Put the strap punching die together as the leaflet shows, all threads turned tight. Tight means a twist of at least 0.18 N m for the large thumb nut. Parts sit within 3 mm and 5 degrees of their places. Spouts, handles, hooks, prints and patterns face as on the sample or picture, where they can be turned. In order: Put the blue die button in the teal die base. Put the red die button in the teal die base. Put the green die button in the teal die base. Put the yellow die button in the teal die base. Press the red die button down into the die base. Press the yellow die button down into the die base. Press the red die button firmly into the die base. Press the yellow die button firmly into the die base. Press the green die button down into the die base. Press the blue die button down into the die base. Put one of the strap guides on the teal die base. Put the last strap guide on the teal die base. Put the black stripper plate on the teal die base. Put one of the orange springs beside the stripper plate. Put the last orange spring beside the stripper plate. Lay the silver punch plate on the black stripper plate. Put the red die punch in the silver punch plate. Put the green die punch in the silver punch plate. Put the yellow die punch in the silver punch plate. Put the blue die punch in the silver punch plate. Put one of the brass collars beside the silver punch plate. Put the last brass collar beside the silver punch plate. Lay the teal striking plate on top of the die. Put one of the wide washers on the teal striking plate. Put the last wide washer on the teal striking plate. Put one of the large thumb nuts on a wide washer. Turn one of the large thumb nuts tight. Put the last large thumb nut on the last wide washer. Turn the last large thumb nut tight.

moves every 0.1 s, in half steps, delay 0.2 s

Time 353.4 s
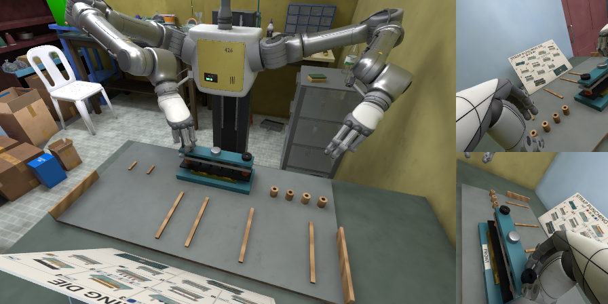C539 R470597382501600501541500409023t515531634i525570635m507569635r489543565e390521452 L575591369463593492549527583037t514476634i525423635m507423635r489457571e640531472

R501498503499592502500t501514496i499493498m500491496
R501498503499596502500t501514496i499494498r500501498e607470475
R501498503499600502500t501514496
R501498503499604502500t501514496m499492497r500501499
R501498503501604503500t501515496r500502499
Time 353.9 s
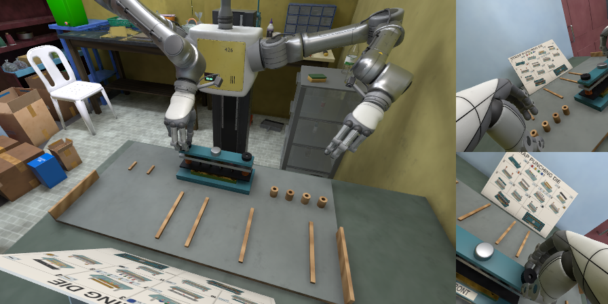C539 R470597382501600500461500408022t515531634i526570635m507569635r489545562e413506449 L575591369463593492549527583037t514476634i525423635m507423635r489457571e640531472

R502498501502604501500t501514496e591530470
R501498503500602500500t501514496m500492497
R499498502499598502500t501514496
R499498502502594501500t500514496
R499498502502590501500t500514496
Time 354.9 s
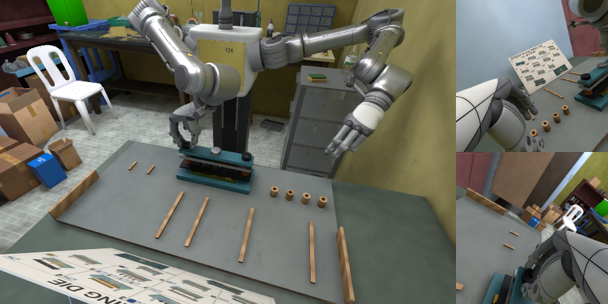C539 R471597382499600500414500551022t515532634i526570635m506569635r489547560e444524435 L575591369463593492549527583037t514476634i525423635m507423635r489457571e640531472

Rt500514496
Rt500511497i499496499m500494498
R501498503t500504499i500499499m500498499
Rt500499500i500501500m500501500
hold
Rt500499500
Rt500499500i500501500m500500499
R498498504t499497500i500502500m500502500
Rt499494500i500506500m500506500r500499503
Rm500507500r500499505
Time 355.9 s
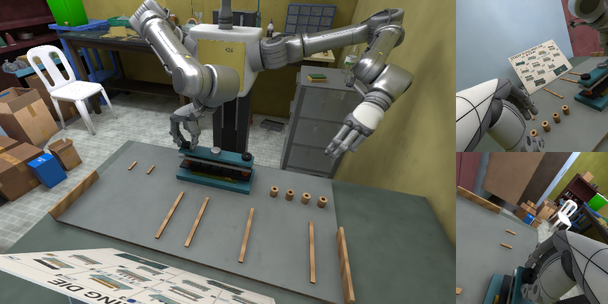C539 R471597382499600500415500553026t515530634i526572635m506572636r489547560e445526435 L575591369463593492549527583037t514476634i525423635m507423635r489457571e640531472

Rm500504500r500499506
R498498504500496500500i499500500r500499506
R498498504500472500500m500499500r500499505
R498498504501444498500r500498504
R499496506500430500500
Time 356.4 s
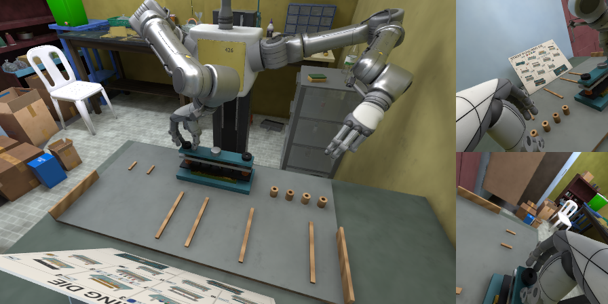C539 R471597382499600500415499552037t514525634i526578635m506578635r489545567e445526435 L575591369463593492549527583037t514476634i525423635m507423635r489457571e640531472

R497496505498426499500r500499502e482450520
R498496504500422500500
R498496504500418500500
R498498504500414500500
R496498503498412499500
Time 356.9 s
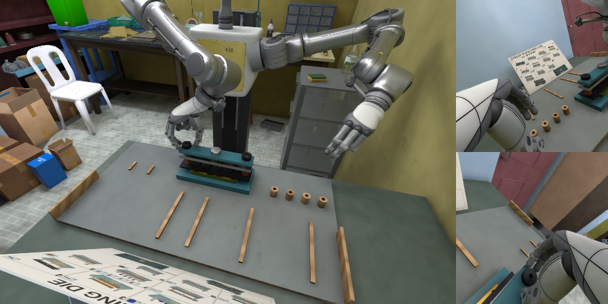C539 R471597382500600500400500493037t514524634i525577635m506577635r489543571e440514440 L575590369463593492549527583037t514476634i525423635m507423635r489457571e640531472

R496498503498410499500
R498496504501410498500
R498496504501410498500e423492524
R496498503500412500500
R496498503500414500500
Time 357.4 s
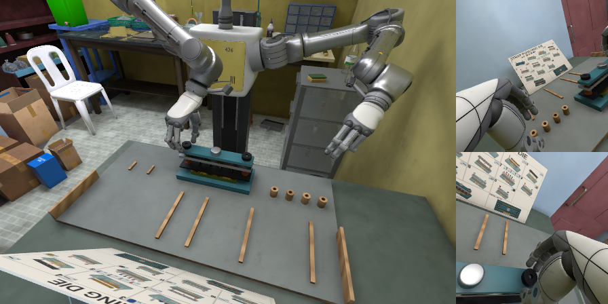C539 R471597382500600500438500421037t514524634i525577635m506577635r489543572e423506446 L575591369463593492549527583037t514476634i525423635m507423635r489457571e640531472

R496498503499418497500
R495500502500422496500
R495500502501424498500
R496500500501428498500
R496498500502434496500
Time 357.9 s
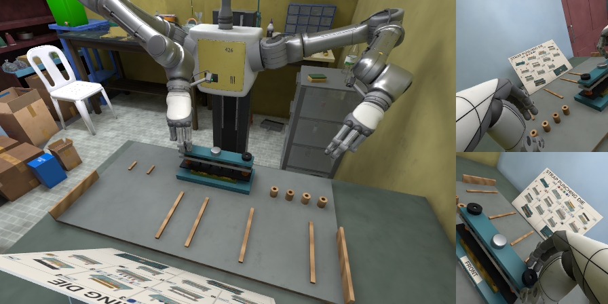C539 R471597383499600500513500401037t514524634i525577635m506577635r489543572e401510451 L575591369463593492549527583037t514476634i525423635m507423635r489457571e640531472

R496498498502460496500
R496500500499486497500
hold
hold
hold
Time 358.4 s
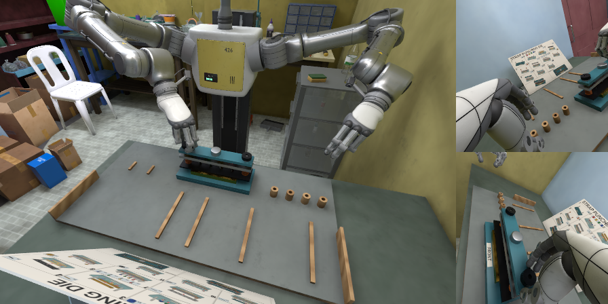C539 R470597382499600499555500417037t514524634i525577635m506577635r489543572e388523452 L575591369463593492549527583037t514476634i525423635m507423635r489457571e640531472

R497498501
Rt500503500i500498500m500496500
R499498502t501504500i500496500m500495500
Rm500495500
R499500502502500501500t501503500i500496500m500495500
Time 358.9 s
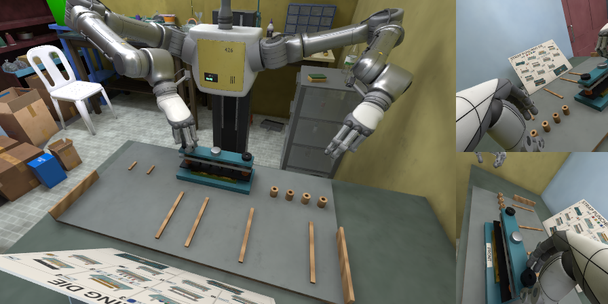C539 R470597382500600500555500417036t514525634i525577635m506577635r489543572e388523452 L575591369463593492549527583037t514476634i525423635m507423635r489457571e640531472

R498500504502518501500t500503500i500496500m500495500
R498498504501550498500t500503500m500495500e547440500
R500496504498572499500t500503500i500501500m500499499
R503496504499582502500t500501500i500499500m500498499
R501496503499590502500t500507498i500497499m500495498r500500498
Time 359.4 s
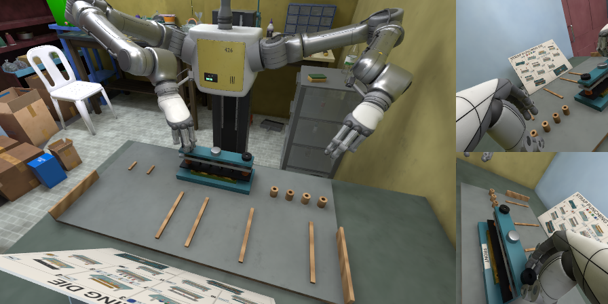C539 R470597382500600501541501409025t515530634i525571635m506570636r489543572e392518452 L575591369463593492549527583037t514476634i525423635m507423635r489457571e640531472

R499498502499594502500t501513496i499493498m500492497r500500497
R499498502499598502500t501515496i499493498m500491497r500500497e608476475
R499498502499602502500t501514496m500491497r500500497
R499496502499604502500t501514496r500500497
R499496502501604503500t501514496r500500497
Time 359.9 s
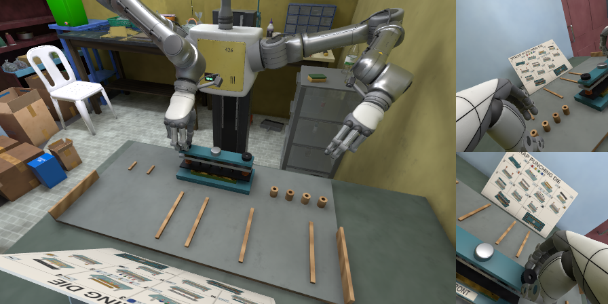C539 R471597382501600500461501408022t515531634i525569635m507569635r489543569e416505449 L575591369463593492549527583037t514476634i525423635m507423635r489457571e640531472

R499498502501604503500t501514496r500500497
R499498502501600503500t501515496r500501497
R499498502500596500500t501515496r500501497
R499498502500592500500t501515496r500501497e550556473
R499498502500586500500t501515496
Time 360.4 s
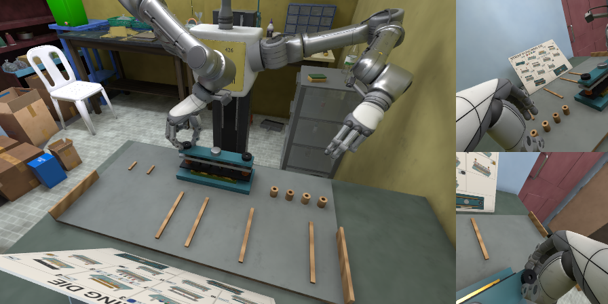C539 R471597382500600500402500478022t515531634i525569635m507569636r489544564e437511441 L575591369463593492549527583037t514476634i525423635m507423635r489457571e640531472

R499498502500584500500t501515496r500501498
R499498502500564500500t501514496
R499498502501532498500t501514496r499502499
Rt501514496
Rt501514496
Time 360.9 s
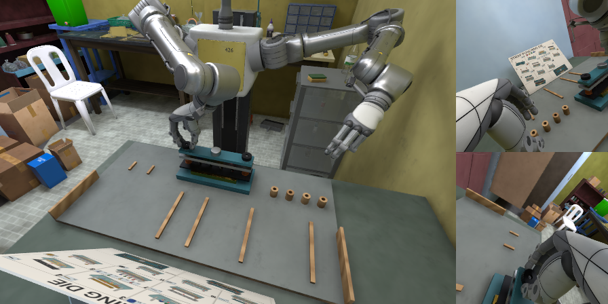C539 R471597382499600500414500550022t515531634i525569635m507569636r489545561e445524435 L575591369463593492549527583037t514476634i525423635m507423635r489457571e640531472

Rt501514496
R499496502500500500500t500507498i500497499m500495498
Rt500499500i500499500m500499500
Ri500501500m500501500
Rt500499500
Ri500501500m500501500
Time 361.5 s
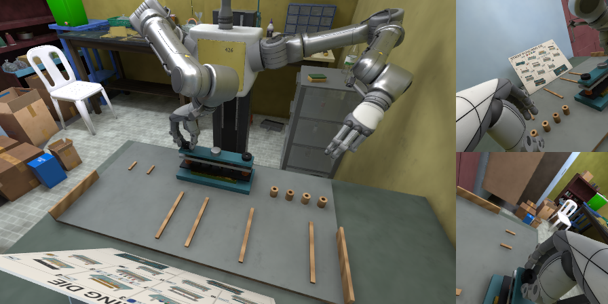C539 R471597382500600500416500554023t515531634i526570635m507570636r489547560e445525435 L575591369463593492549527583037t514476634i525423635m507423635r489457571e640531472

Rt500499500i500501500
Rt499495500i500505500m500505499
Ri500506500m500507499r500498505
Rr500499505
Ri500502500m500502500r500499506
R498500504500484500500r501499506
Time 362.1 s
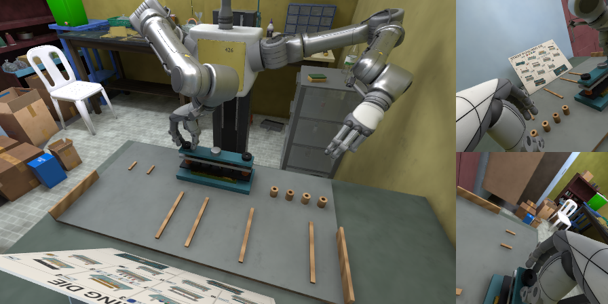C539 R471597381500600500416500554035t514525634i526576635m507577635r489546563e445525435 L575591369463593492549527583037t514476634i525423635m507423635r489457571e640531472

R498500504500456500500
R499498506500436500500r501498504
R499496506500426500500r500499502
R498496504500422500500
R498498504500420500500e472454522
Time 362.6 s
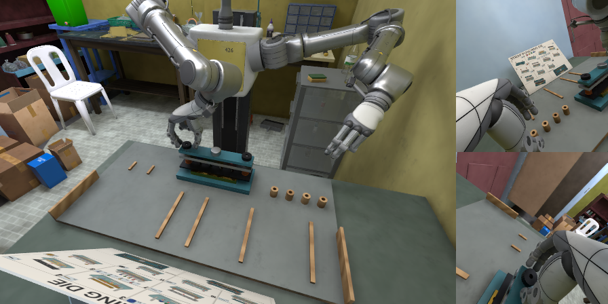C539 R471597382500600500402500522037t514525634i526577635m507578635r490544570e443520437 L575591369463593492549527583037t514476634i525423635m507423635r489457571e640531472

R496500503500418500500
R498498504498414499500
R498498504499412497500
R498496504501410498500
R498498504500410500500e427488524
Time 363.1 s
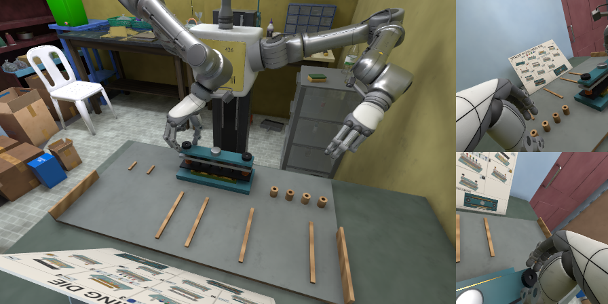C539 R471597382500600500415500447037t514525634i526577635m507578635r489543571e433508443 L575591369463593492549527583037t514476634i525423635m507423635r489457571e640531472

R498498504498410499500
R498498504499412497500
R496498503501416498500
R495500502501420498500e414536513
R496500500501422498500
